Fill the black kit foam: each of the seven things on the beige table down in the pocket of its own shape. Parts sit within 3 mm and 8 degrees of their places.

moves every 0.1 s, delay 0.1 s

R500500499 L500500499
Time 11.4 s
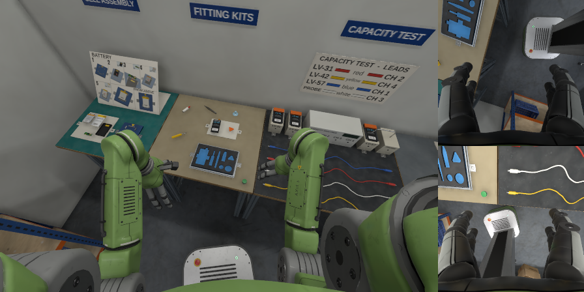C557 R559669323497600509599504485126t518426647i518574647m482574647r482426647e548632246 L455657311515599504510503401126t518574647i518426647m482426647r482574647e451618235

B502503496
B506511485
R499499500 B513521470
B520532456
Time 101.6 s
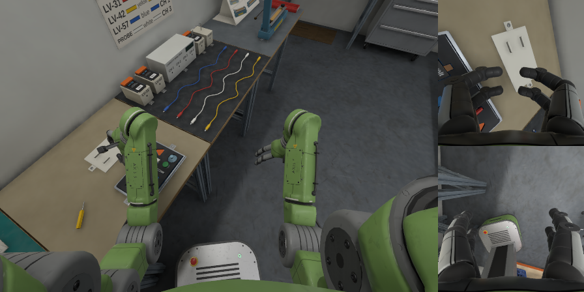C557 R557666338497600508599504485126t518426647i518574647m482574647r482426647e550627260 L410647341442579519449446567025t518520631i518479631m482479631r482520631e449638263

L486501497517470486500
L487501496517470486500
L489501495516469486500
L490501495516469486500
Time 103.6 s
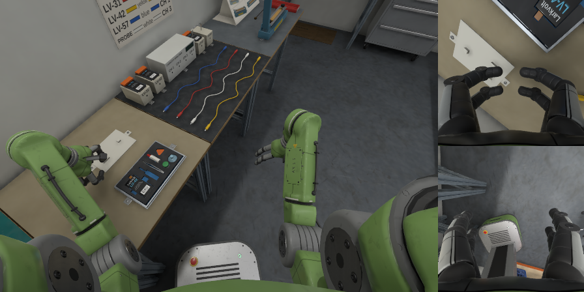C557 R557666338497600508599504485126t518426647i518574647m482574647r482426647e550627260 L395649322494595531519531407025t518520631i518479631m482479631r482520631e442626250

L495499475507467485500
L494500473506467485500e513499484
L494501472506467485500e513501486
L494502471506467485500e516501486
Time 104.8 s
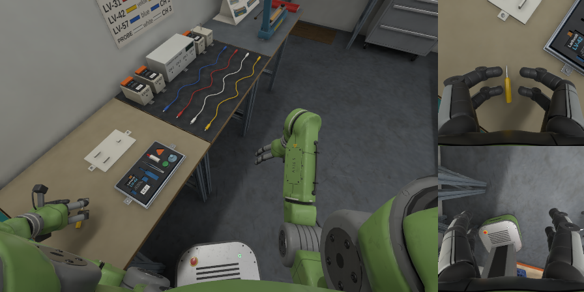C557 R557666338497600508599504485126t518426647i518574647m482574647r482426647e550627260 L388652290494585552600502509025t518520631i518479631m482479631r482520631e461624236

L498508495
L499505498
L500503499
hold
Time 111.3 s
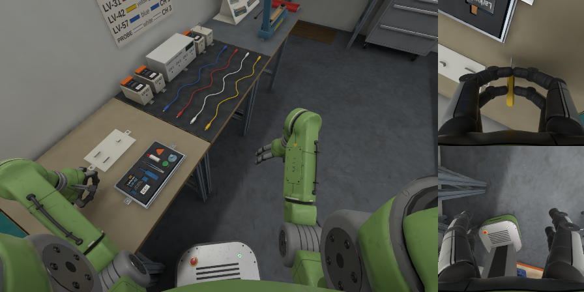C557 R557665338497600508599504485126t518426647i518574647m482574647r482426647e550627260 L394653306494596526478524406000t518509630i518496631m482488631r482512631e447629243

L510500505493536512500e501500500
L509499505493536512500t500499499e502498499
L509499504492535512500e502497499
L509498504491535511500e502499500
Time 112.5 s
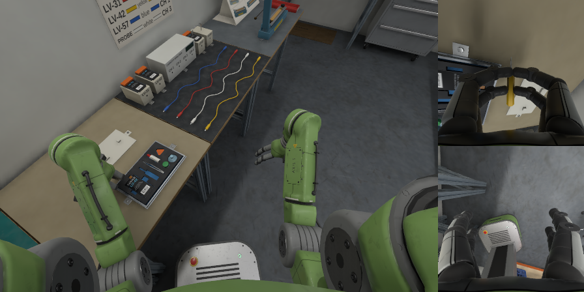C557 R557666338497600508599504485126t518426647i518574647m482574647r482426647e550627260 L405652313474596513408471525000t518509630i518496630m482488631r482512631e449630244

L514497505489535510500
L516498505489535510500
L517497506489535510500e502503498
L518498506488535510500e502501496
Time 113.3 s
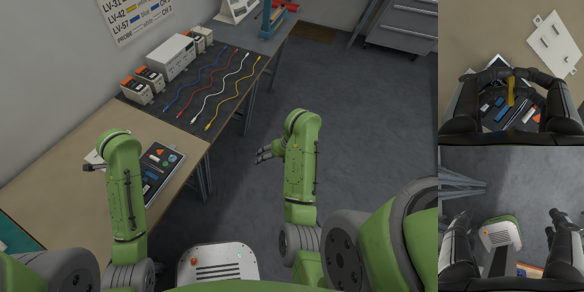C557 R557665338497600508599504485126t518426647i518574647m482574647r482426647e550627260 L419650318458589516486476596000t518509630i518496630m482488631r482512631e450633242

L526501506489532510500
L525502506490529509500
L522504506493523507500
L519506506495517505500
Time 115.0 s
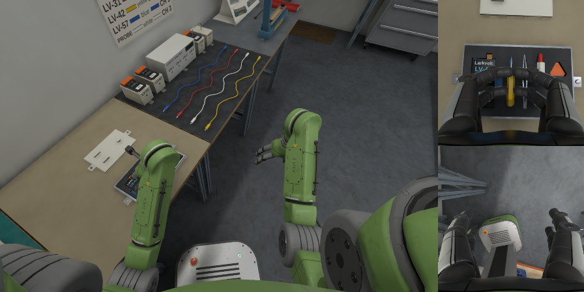C557 R557665338497600508599504485126t518426647i518574647m482574647r482426647e550627260 L435657324453584526548499588000t518509630i518496630m482488631r482512631e450638240

L500502499
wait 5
Lt500500499i500501498m500504498r500496498
Lt500504500i500494500m500501499r500500499
Lt500508500i500488500m500497499r500503499
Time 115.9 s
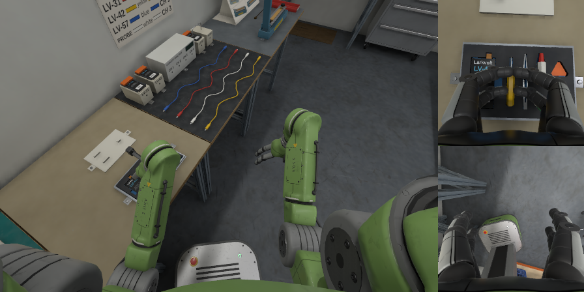C557 R557665338497600508599504485126t518426647i518574647m482574647r482426647e550627260 L435658324453584526548500588000t518509630i518496630m482488631r482512631e450638239

Lt500509501i500486501m500495500r500505500
Lt500506500i500491500m500495500
Lt500502500
Li500499500
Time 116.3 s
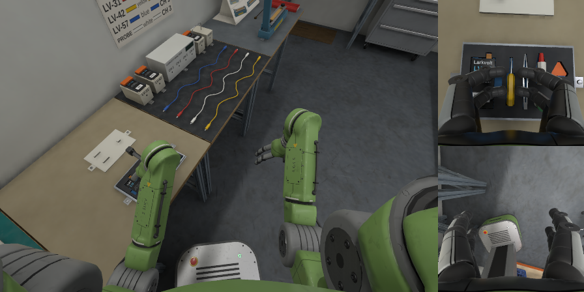C557 R557665338497600508599504485126t518426647i518574647m482574647r482426647e550627260 L435658324453584526548500588016t518517630i518484631m482485630r482515630e450638239

hold
Lt500499500
Li500501500
Lr500501500
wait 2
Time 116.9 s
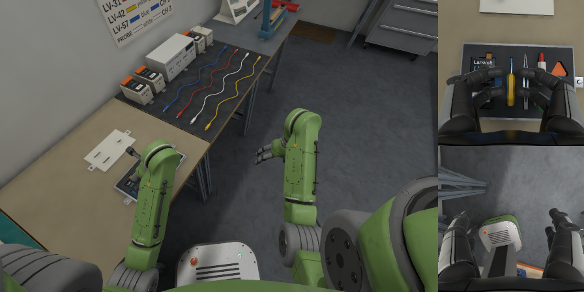C557 R557665338497600508599504485126t518426647i518574647m482574647r482426647e550627260 L435658324453584526548499588018t518517630i518483630m482483631r482517631e450638239

L500494499t500506500i500494500m500494500r500508500
L500487499t500512502i500488500m500489500r500515500
L500477499500502500500t500515503i500484503m500484503r500517503
L502470498500505500500t500514507i500482510m500482510r500517510
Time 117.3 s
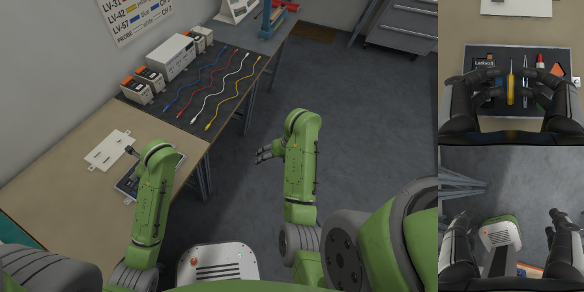C557 R557665338497600508599504485126t518426647i518574647m482574647r482426647e550627260 L435655324453584527548499588028t518523631i518478630m482478631r482523631e451638240

L509461496500510500500t500513512i500488512m500488512r500510512
L517457492499516500500i500491510m500491510r500508510
L529463486499521501500t500504506i500495506m500495506r500504506
L538474481500522501500t500501502
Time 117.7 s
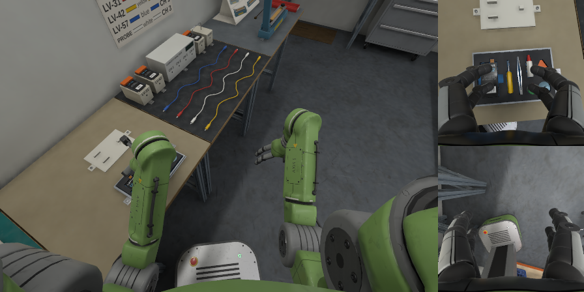C557 R557665338497600508599504485126t518426647i518574647m482574647r482426647e550627260 L439640322457584533560500580064t518540643i518460642m482460643r482541643e451633242

L538485481500519500500
L533493483499514500500
L525499487499509500500t500502500
L519500490499506499500e493492491
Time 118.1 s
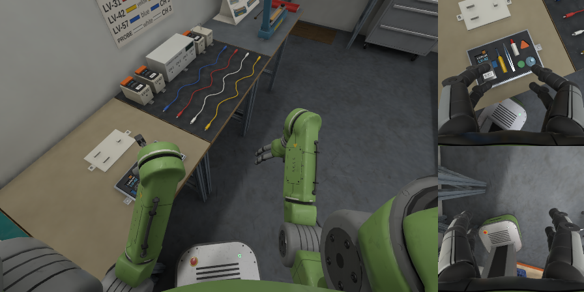C557 R557665338497600508599504485126t518426647i518574647m482574647r482426647e550627260 L454633316466584543579500561068t518541645i518457645m482457645r482543645e449630236

L513500493e494492494
Re500499499 L508500494e496494496
L504501496500501500500e498499499
L502500498e499500500
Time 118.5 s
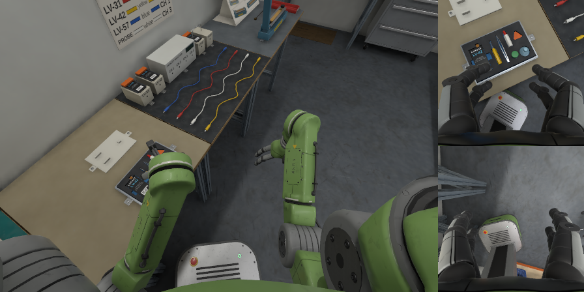C557 R557667338497600508599504485126t518426647i518574647m482574647r482426647e550628260 L460634313469584544582500557070t518543645i518457645m482457645r482543645e447629234

L501500499500500500500e499500500
Le500499500
hold
hold
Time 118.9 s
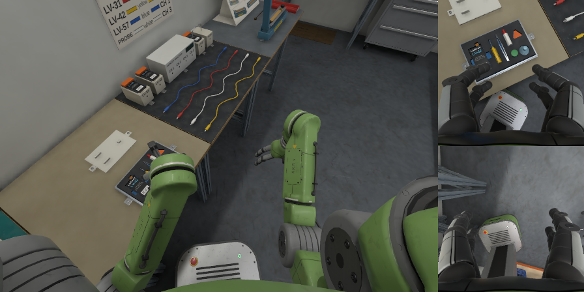C557 R557667338497600508599504485126t518426647i518574647m482574647r482426647e550628260 L461634312469584544583501556070t518543645i518457645m482457645r482543645e447628234

hold
hold
hold
hold
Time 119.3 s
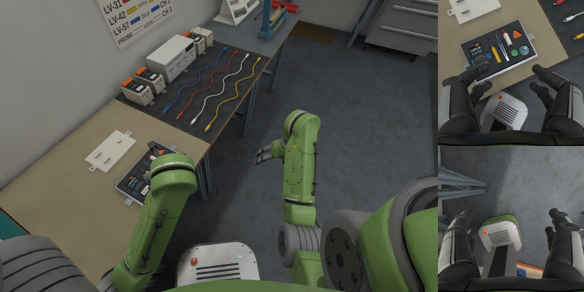C557 R557667338497600508599504485126t518426647i518574647m482574647r482426647e550628260 L461634312469584544583500556070t518543645i518457645m482457645r482543645e447628234

hold
hold
hold
hold
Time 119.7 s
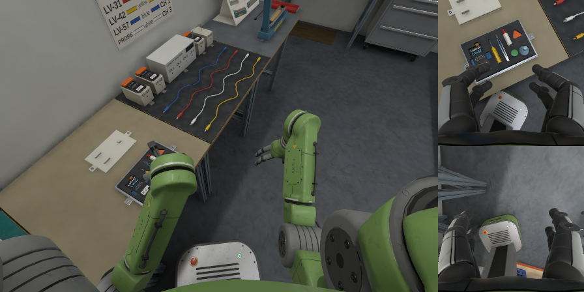C557 R557667338497600508599504485126t518426647i518574647m482574647r482426647e550628260 L461634312469584544583500556070t518543645i518457645m482457645r482543645e447628234

done
